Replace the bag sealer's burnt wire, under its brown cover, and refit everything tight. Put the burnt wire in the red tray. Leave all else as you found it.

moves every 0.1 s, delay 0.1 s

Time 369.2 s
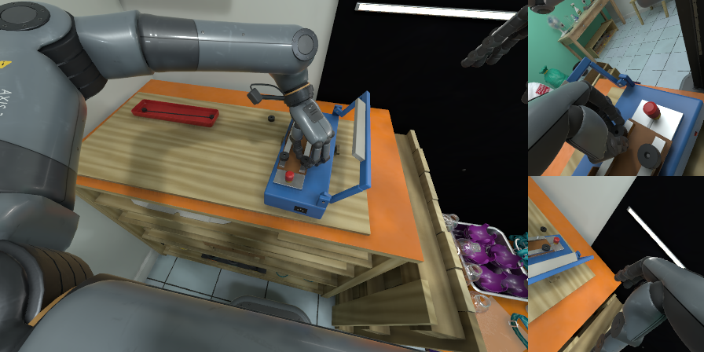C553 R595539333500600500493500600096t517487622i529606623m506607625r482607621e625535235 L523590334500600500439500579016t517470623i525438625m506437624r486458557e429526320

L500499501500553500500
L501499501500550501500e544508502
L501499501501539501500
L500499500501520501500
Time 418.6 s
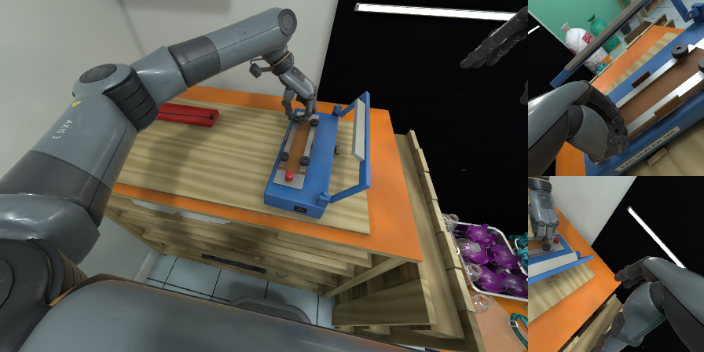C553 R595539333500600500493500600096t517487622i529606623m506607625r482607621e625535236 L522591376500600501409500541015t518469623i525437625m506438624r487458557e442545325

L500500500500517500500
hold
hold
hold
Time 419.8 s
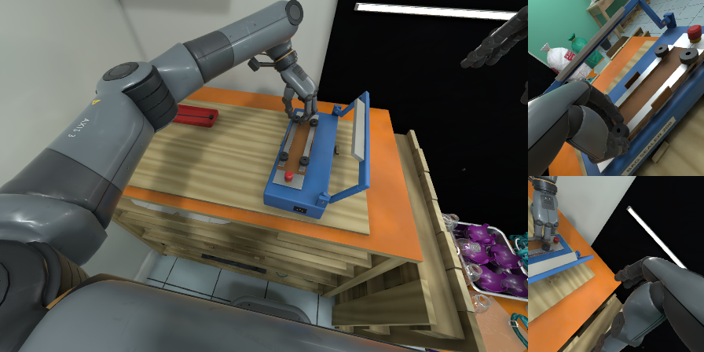C553 R595539333500600500493500600096t517487622i529606623m506607625r482607621e625535235 L522591377499600500407499537022t517472624i525433625m506435625r486457556e437544324

L500500498500452499500i500499500r500501502e458478491
L501499498500456499500r500501505
L501500499500459499500t499500500r500501505
L501501499500459499500r500501505e491479494
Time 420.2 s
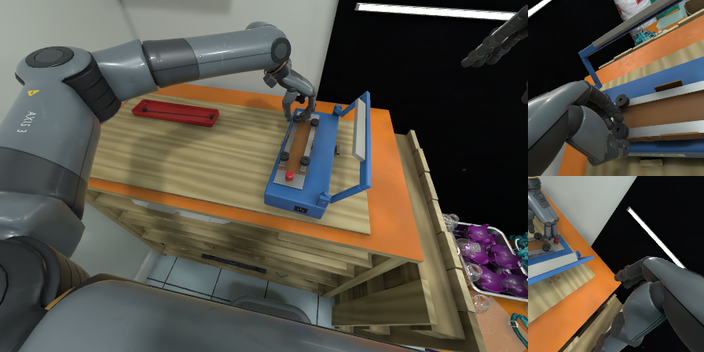C553 R595538333500600500493500600096t517487622i529606623m506607625r482607621e625535236 L522590376499600500403499475027t517475624i525431625m506432625r487458558e426537322

L501500500500460499500r500501505
L500500500500457500500r500501504e507487500
L501500500500453500500r500501503
L502500500500450500500
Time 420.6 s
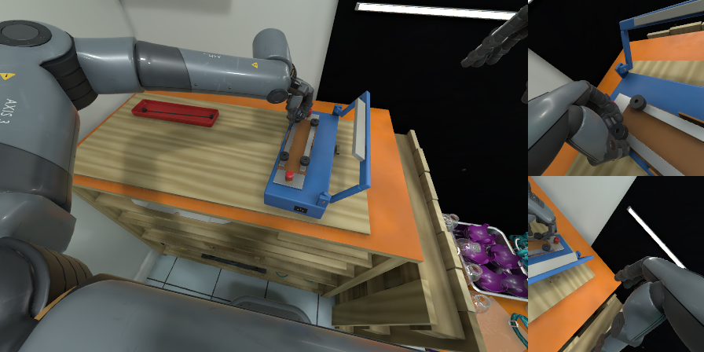C553 R595539333500600500493500600096t517487622i529606623m506607625r482607621e625535236 L522591376500600499437499423027t517475624i525431625m506432625r487459565e425530320

L501500501500446500500e534498507
L500500501501446500500
L501499501501446501500e548501505
L501500500500445501500
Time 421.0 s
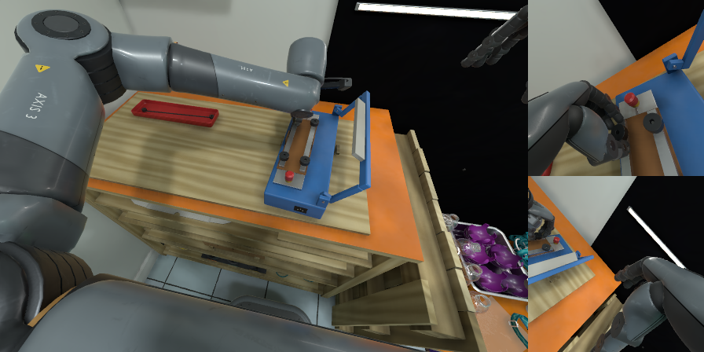C553 R595538333500600500493500600096t517487622i529606623m506607625r482607621e625535236 L523591376501600500520499402027t517475624i525431625m506432625r487460566e443529323

L500500500499445500500e553507499
L500501499499448500500e552506495
L500500499499451501500e553500489
L500500498499464501500e543495488
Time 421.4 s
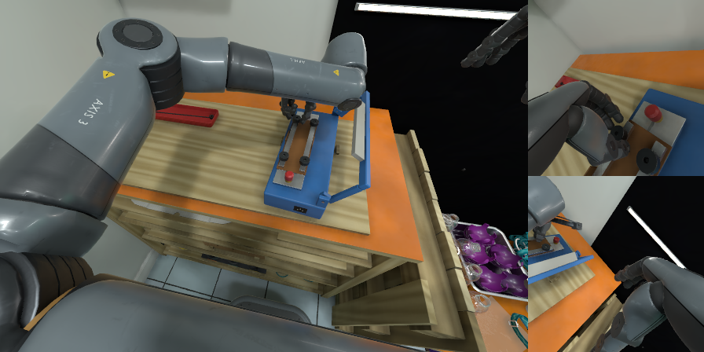C553 R595539333500600500493500600096t517487622i529606623m506607625r482607621e625535236 L523591377502600500579499438027t517475624i525431625m506432625r487460566e460531323

L501499498500484500500
L500499499500496500500
hold
hold
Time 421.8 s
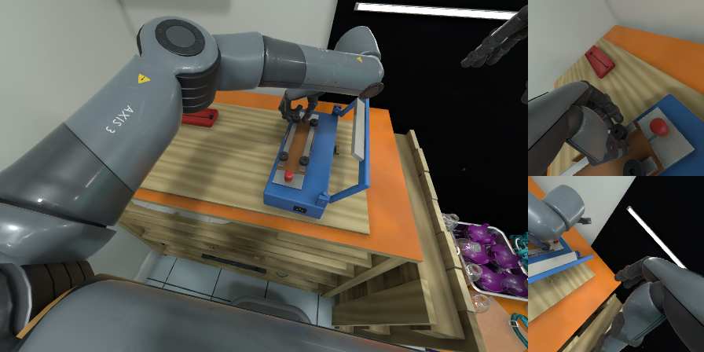C553 R595539333500600500493500600096t517487622i529606623m506607625r482607621e625535236 L523591377501600500595499467027t517475624i525431625m506432625r487460566e470530320

Lt500495500i499506500m500506500
hold
Lt500495500i499507500m500506500
L499500500t501500500i499507500m500501500
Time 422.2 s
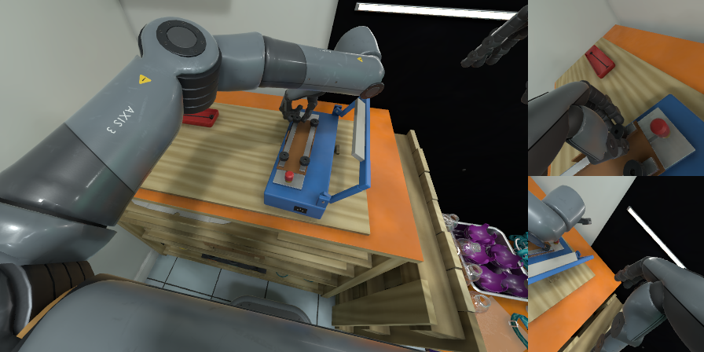C553 R595539333500600500493500600096t517487622i529606623m506607625r482607621e625535236 L523591377501600500595499467019t517472624i525436625m506436625r487460566e470530319

Lt501493498i500504498m500504498
Lt501485496i500506497m500507497r500500497
hold
Lt501485496i499507498r500500497
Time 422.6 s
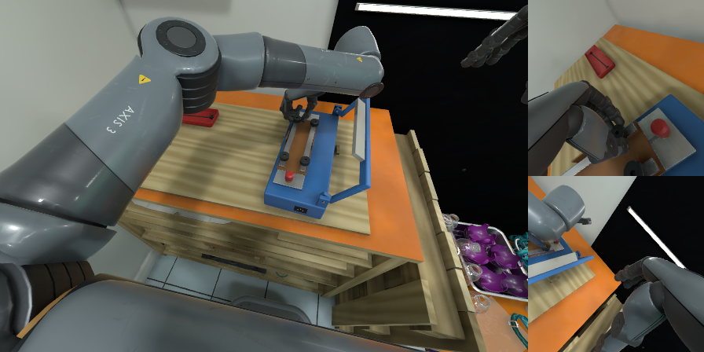C553 R595539333500600500493500600096t517487622i529606623m506607625r482607621e625535236 L523591377501600500594499467017t517471624i525438625m506438625r487460565e471530319

L500499500500510500500m500507497r500500497
L500499500500528500500r500500497
L499500500500542500500t501487496r500500497e460483506
L499500500500550500500t501486496i499508498m500508497r500500497
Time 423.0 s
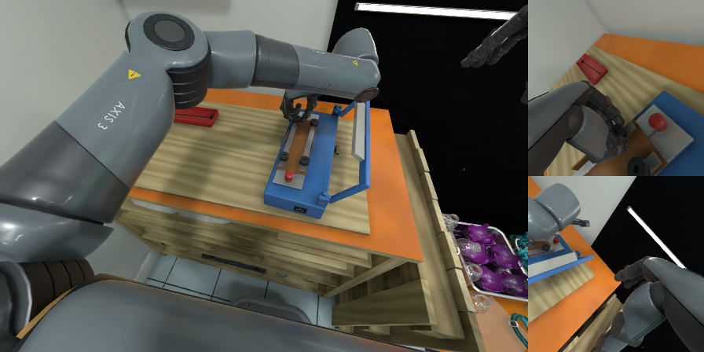C553 R595539333500600500493500600096t517487622i529606623m506607625r482607621e625535236 L523591377501600500582499442016t517470623i525438625m506437625r487460561e461526321

L499499499500554500500t501483495m500508497
L499500499500554500500t502481494i499509497m500509496r500499498e448491499
L499500500500554499500t502480494i499510497
L498500500500554499500r500499499e454500495
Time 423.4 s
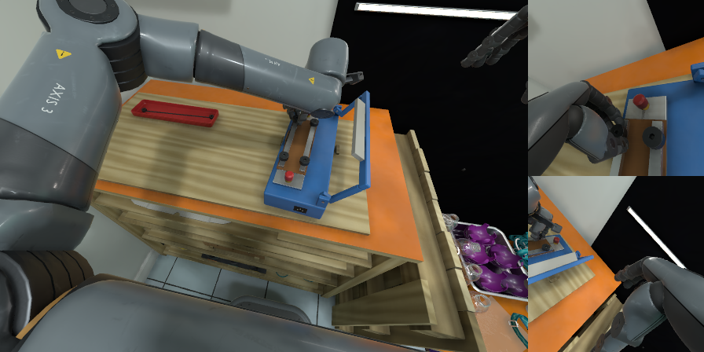C553 R595539333500600500493500600096t517487622i529606623m506607625r482607621e625535235 L523591376500600500515500401016t517470623i525438625m506438624r487459558e439523321

L498500500500554500500r500499499
L498500500500553500500
L498500501499548499500e482498494
L498500501500543499500
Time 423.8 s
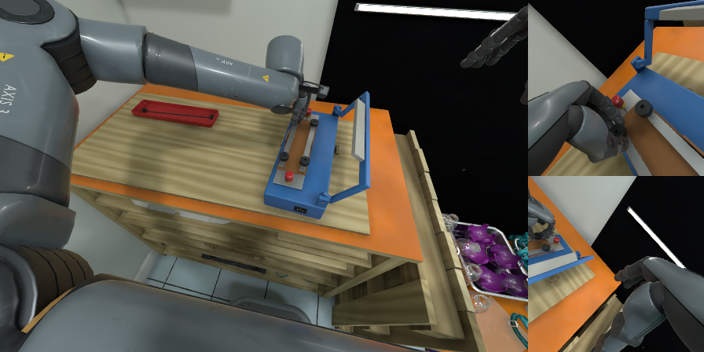C553 R595539333500600500493500600096t517487622i529606623m506607625r482607621e625535235 L523591376500600499439499421016t517469623i525438625m506437625r487458557e426523319

L499499501500539500500
L499500502500538500500e500530508
L499500502499539500500e504544510
L499499502499541500500e514548510
